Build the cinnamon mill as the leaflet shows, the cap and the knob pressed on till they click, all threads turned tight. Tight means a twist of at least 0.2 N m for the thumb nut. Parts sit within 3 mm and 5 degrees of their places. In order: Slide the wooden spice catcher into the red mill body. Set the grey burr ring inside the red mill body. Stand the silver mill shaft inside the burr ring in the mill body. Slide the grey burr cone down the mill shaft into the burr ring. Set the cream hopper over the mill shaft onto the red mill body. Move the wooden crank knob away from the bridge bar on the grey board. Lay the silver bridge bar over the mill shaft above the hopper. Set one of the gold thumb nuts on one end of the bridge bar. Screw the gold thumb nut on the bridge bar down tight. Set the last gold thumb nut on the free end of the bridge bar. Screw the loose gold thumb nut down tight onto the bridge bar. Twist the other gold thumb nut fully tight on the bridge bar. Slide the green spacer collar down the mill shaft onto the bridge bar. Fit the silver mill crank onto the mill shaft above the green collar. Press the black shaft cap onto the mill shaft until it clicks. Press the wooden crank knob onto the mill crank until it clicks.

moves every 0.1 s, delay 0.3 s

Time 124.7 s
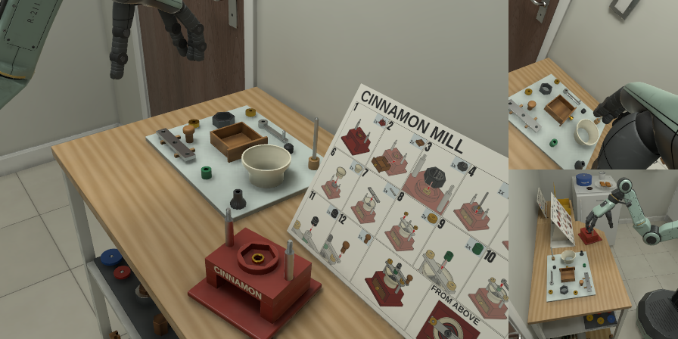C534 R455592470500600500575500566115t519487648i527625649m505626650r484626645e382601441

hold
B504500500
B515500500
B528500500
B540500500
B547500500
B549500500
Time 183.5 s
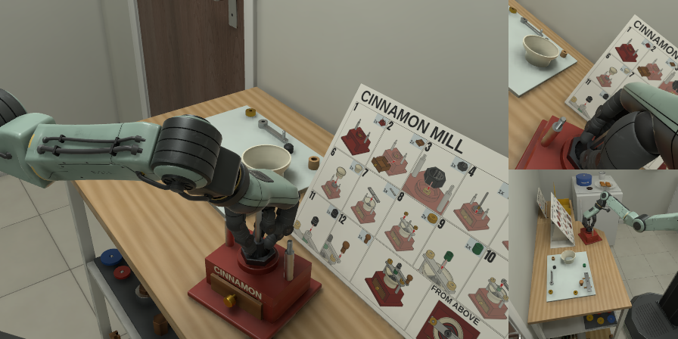C534 R499642412500600506576496565008t519541648i531566650m508569650r487551568e402598421

Rt501503499i500498499m500498499
Rt500499500i500501500m500501500
hold
Rt500499500i500501500m500501500
Ri500501500
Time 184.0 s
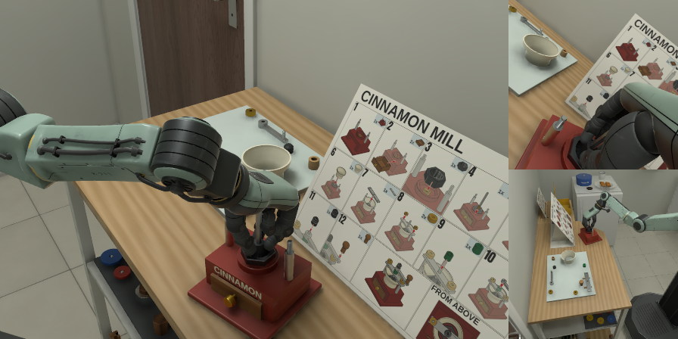C534 R499642412500600506576496565008t519540648i531566650m508570650r487551568e402599421

Rt500497500i500503500m500503500
Rt500493500i500508500m500506500r500499503
R499500500500499500500t500489500i500512500m500509500r500498507
Rt500489500i500513500m500510500r500497508
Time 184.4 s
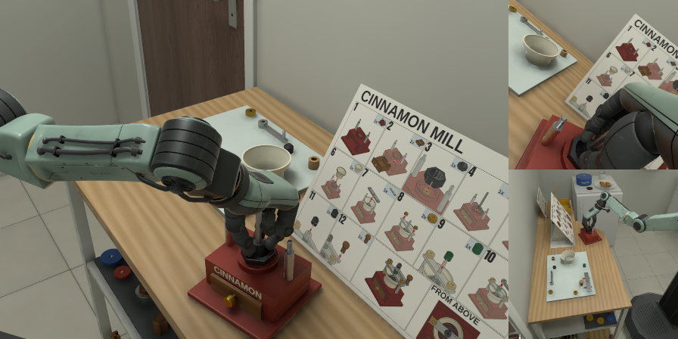C534 R499642412500600506576496565012t519539649i531568650m508571650r487551568e402599421

Rt500490500i500512500m500511500r500499507
Rt500491500i500511500m500511500r500500505
Rt500490500i500511500m500511500r500500503
Rt500489500i500511500m500510500
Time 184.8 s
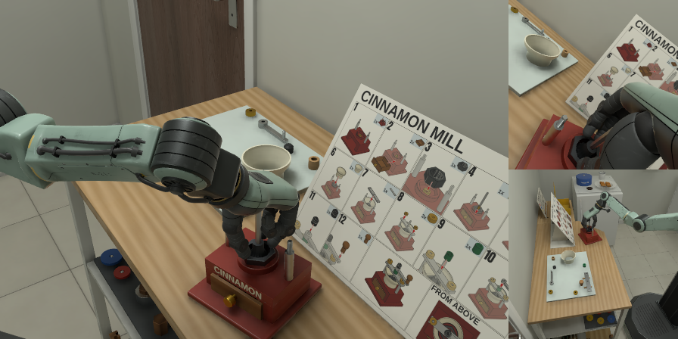C534 R499642412500600506576496565033t519528649i531580650m508581650r487549574e402599421

Rt500489500i500511500m500510500
Rt500489500i500511500m500510500
Rt501489500i499510500m500511500
Rt501489500i499510500m500511500
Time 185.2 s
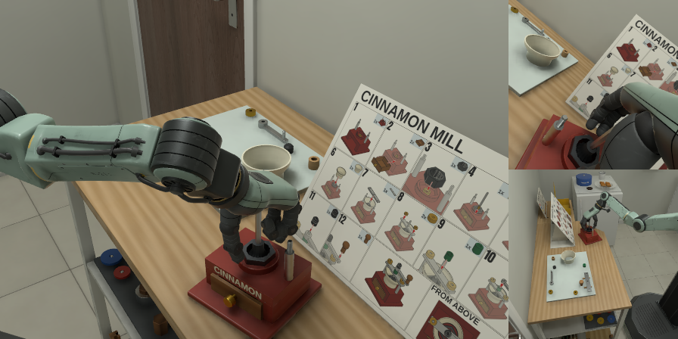C534 R499642412500600506576496565060t519516649i531595650m508595650r487548579e402598421

Rt500489500i500510500m500511500
Rt500489500i500511500m500510500
Rt500490499i500508500m500510499
Ri500507500m500508500
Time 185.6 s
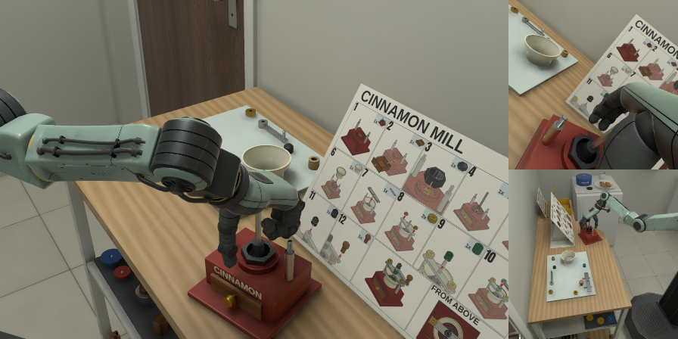C534 R499642412500600506576496565088t520502649i530609650m508609650r487548579e402598421

Rm500505500
Ri500502500
hold
hold
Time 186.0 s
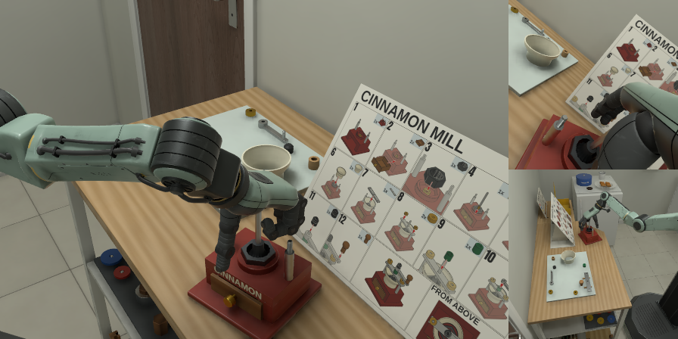C534 R499642412500600506576496565114t519489648i531622650m508622650r487548579e402598421

R500498501
R500491501
R500481500
R500468500
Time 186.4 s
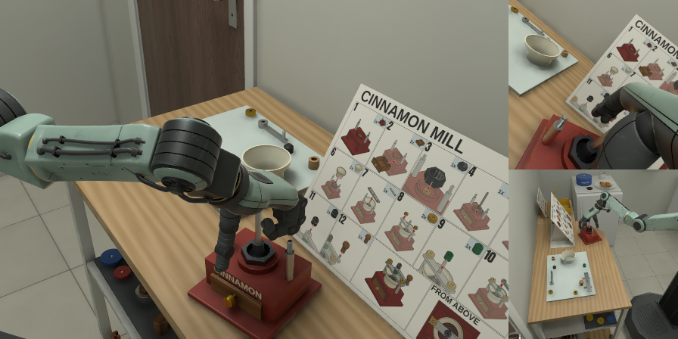C534 R499642412500600506576496565115t519488648i531623650m508624650r487548579e402598421

R500458502
R501458513
R502466526
R503484539499499500500
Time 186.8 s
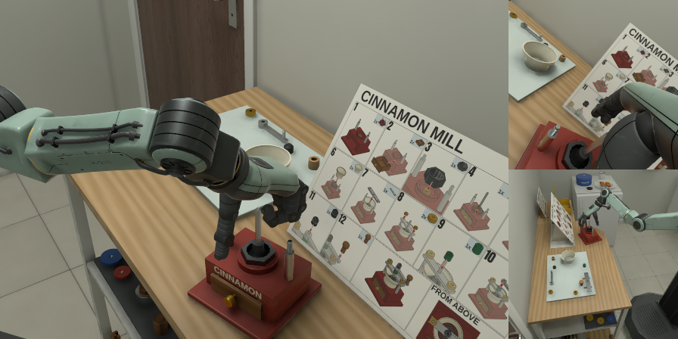C534 R499634412500600506576496565115t519488648i531623650m508624650r487548579e403597421

R503501547
R503510551499499501500
R504510551
R504509551499499500500
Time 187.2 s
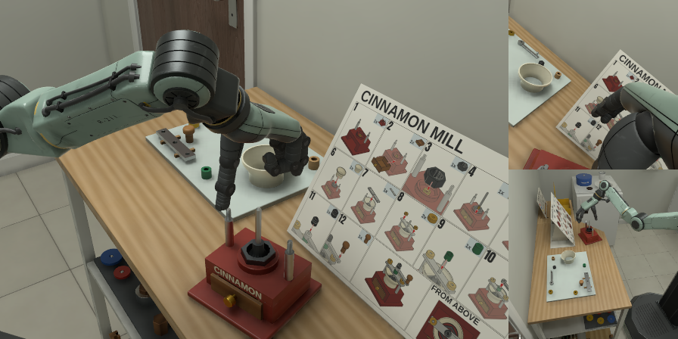C534 R500620422501600505575496566115t519488648i531623650m508624650r487548579e406596425

R504509550
R504509550
R503510551499499500500
R503510551
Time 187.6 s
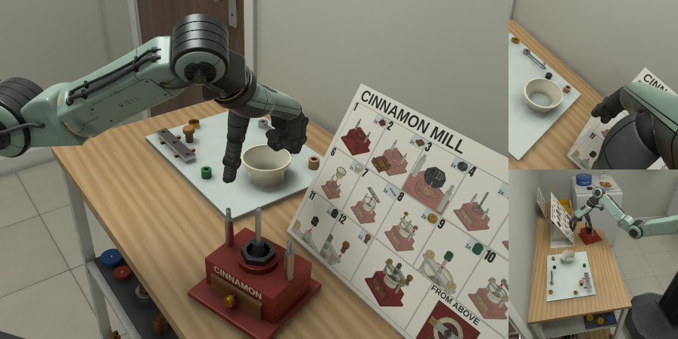C534 R501624445500600503575498567115t519488648i531623650m508624650r487548579e406602438

R504509550
R503509548499499500500
R503508543
R502506533
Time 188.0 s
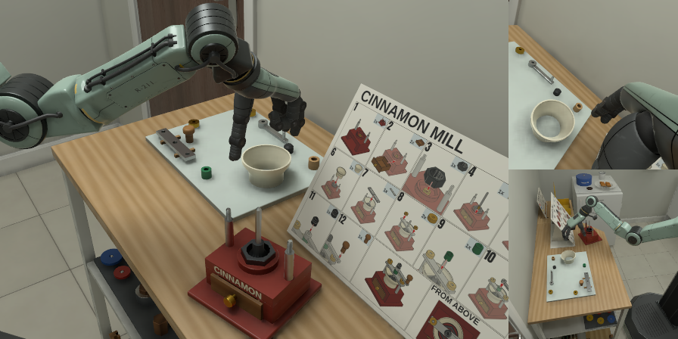C534 R503628468500600501574499567115t519488648i531623650m508624650r487548579e405606450

R501504521
R500502510
hold
hold
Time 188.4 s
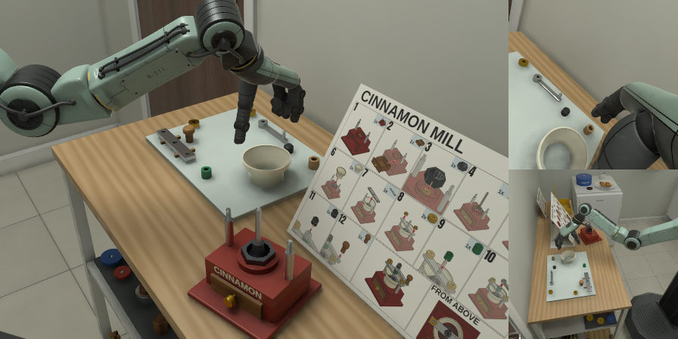C534 R504632487500600500573500568115t519488648i531623650m508624650r487548579e405606460

R500506500
R501514500
R501523499
R501528499
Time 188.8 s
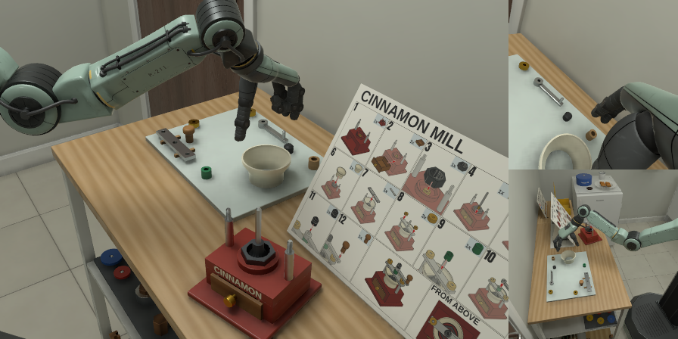C534 R504632489500600500573500568115t519488648i531623650m508624650r487548579e405606461

R500531500
R499529500
R499522500
R500514500
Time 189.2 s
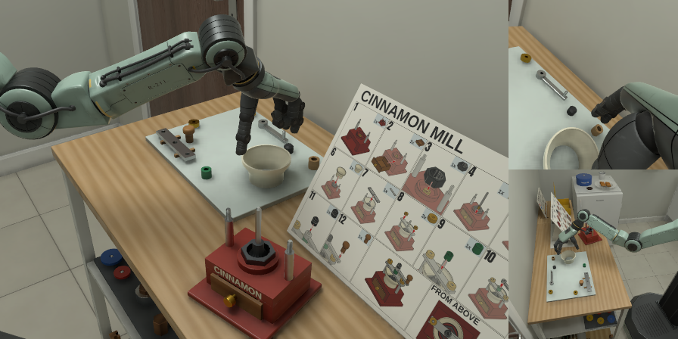C534 R504642489500600501573500568115t519488648i531623650m508624650r487548579e403609461

R500506500
hold
R500500500
R500500500499500500500
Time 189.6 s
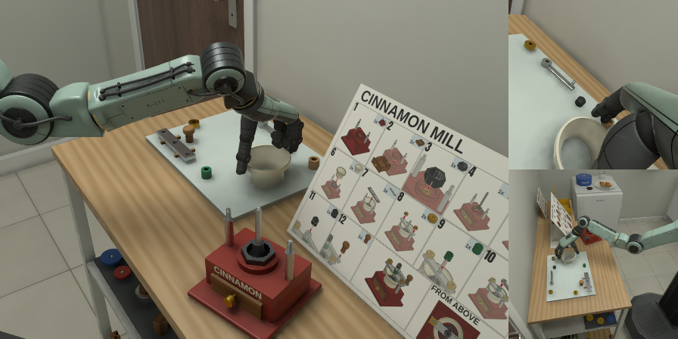C534 R504652489500600501573500568115t519488648i531623650m508624650r487548579e401611461

hold
hold
Rt500505501i500499500m500499500
Rt500508501i500496500m500496500
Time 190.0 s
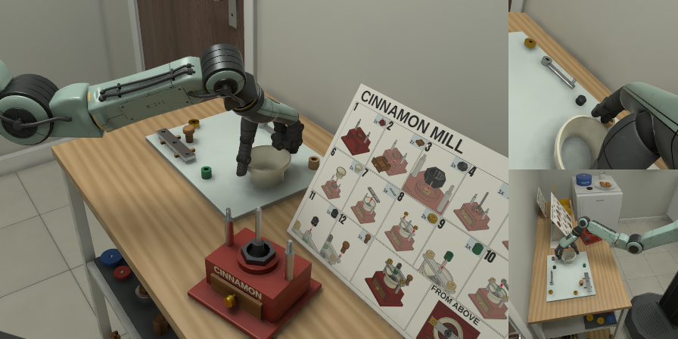C534 R504652489500600500573500568115t519488648i531623650m508624650r487548579e401611461

Ri500497500
Rt500505500i500501499m500496500
Rt500499500i500508498m500496500
Rm500496500
Rm500496500
